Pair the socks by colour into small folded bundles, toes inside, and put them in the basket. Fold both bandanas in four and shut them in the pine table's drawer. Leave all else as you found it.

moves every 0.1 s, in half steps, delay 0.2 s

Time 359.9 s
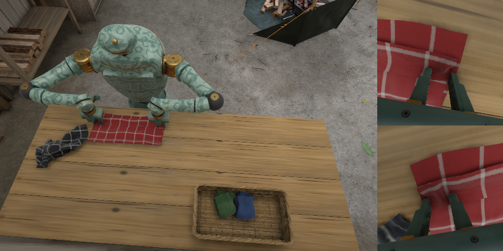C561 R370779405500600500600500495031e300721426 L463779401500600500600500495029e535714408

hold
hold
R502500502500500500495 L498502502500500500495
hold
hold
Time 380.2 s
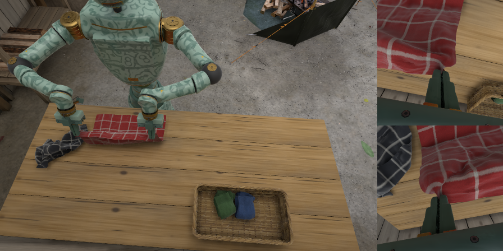C561 R369733365498591459600500495002e309684434 L460734361497591459600501495002e529675419

R497514530479502503500 L505512529480500501500
R498512532479500503500 L505512529480500499500
R498512532479500503500 L505512531478498498500
R497514532479502503500 L504514533478498498500
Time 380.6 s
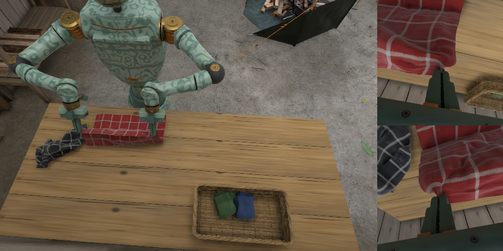C561 R369735370498584446600499495002e305688439 L460736367496584446600501494002e532679422

R498516532481502503500 L505516531480498499500
R498516534479502504500 L506516534480498499500
R498516534479502504500 L506516534480500499500
R498516536481502503500 L504518535480500499500
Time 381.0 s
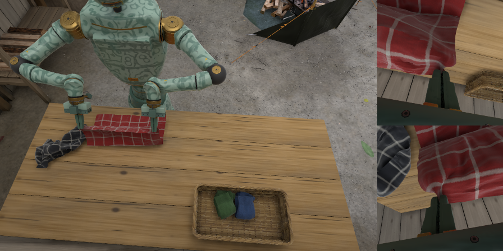C561 R370738376497576435600499495002e303693443 L461738373496576435600500495002e534685424

R498518536483502503500 L504520535482498499500
R497522538483502503500 L506522538482498499500
R497524538483500503500 L506524538482498499500
R499526538483500503500 L505526539482498499500e489530504
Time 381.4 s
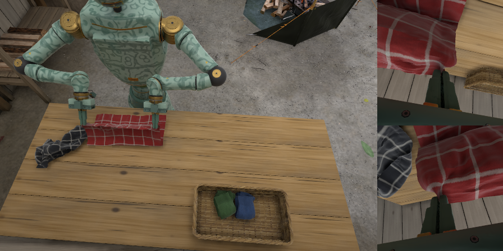C561 R370741382496567426600499495002e302698447 L461741378495567426600501494002e535690426

R499526540483502503500 L505526539484498497500
R499528540481502503500 L505528539484498497500
R499530540481502503500 L505530539482498499500
R499530540483502503500e509522506 L505532541482498499500
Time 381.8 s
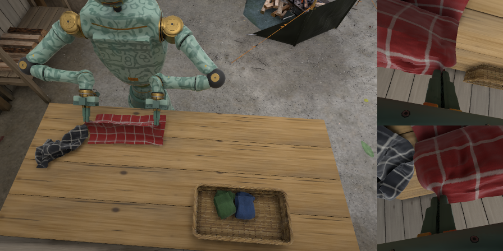C561 R370745389496558419600499495002e302704452 L461745385495558419600500494002e535697430

R499528540485502504500e510518502 L503530539484498499500
R499520528489500502500 L503520527490498498500
hold
hold
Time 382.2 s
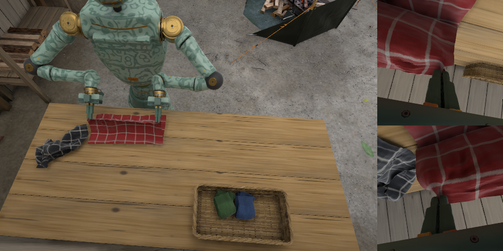C561 R370750396495548413600499494002e303710457 L462751392495549413600501495002e534706434

hold
R497504504500502502500
hold
R498510514498502502500 L504510515496498499500
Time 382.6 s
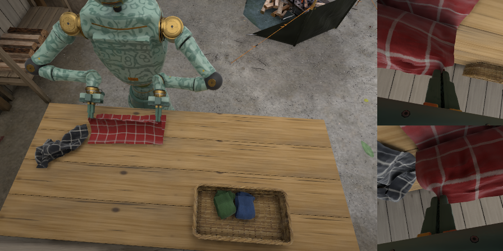C561 R371751397496546412600499495002e303711458 L462752394495547412600500495002e534708435

R498522526493502503500 L503522529492498499500
R498532536489502502500 L503532539488498498500e486520500
R497534538487500502500 L505536541488500498500e486520500
R498534536487500502500 L505534539488500500500e487518502
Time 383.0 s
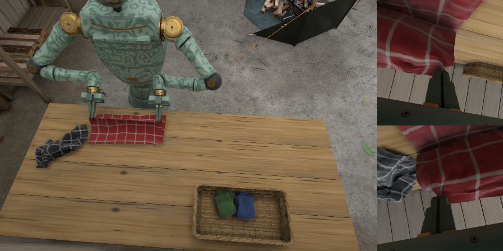C561 R371754400495544410600500494002e303712459 L462754397495544411600500495002e534710436

R500534535489502502500 L506534538488498500500e488522508
R500534535489502502500 L506532536488498498500e491524517
R498534534489500502500 L504534535488498498500e491524517
R498532532487500502500 L504532535490498500500e491522515
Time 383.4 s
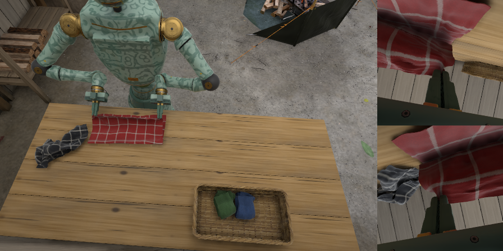C561 R371760407495537407600499494002e305717463 L462761404495537407600500495002e532717440

R498534532489502502500 L504534533490498500500e493522519
R500536535489502502500 L504536533490498498500e491522517
R500536535489502502500 L504536533490500498500e489520516
R500534533489500502500 L505534531490500498500e489520516
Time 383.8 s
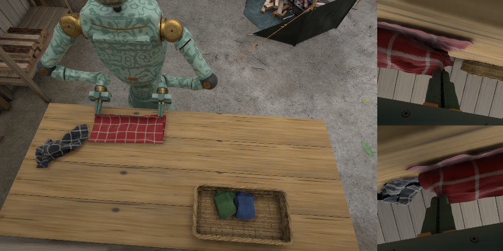C561 R371766412495529405600499495002e307722466 L463767410495530405600501495002e531724447

R499532530490500500500 L505532529490498500500e489518516
R497528528492502501500 L503528527490498500500e488514512
R496520524491502503510 L504520523490498500510e491510507
R495514517491502503507 L505514517492498499507e494506501
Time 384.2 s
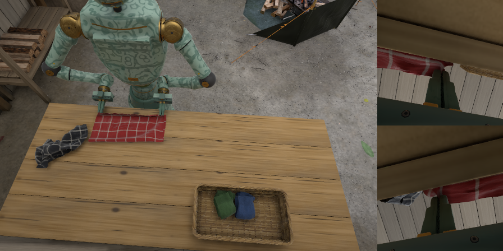C561 R372773418495522403600499495002e310727470 L463773416495523403600500495002e529730455

R498510514496500499504 L506510513496500499504
R496506511 L505506509
R496506510500500500515 L507506509500500500509
R496506510 L505506509
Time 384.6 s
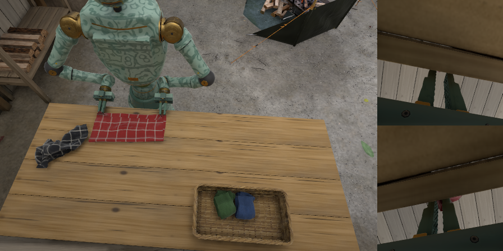C561 R371775421495518402600499494016e312729473 L464775419495519402600500495016e528732459

R496504510 L505504509
R496502513 L504502513
R497502518 L505502519
R498502524 L504502525
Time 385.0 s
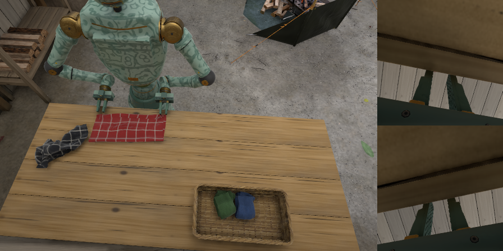C561 R370775423494518402600500494024e311729474 L465776421496519402600500495024e529732460

R497502530500500500503 L505500529500500500503
R498500532 L505500531
R499498530 L505500529500500500503
R500498526e500496488 L503498527
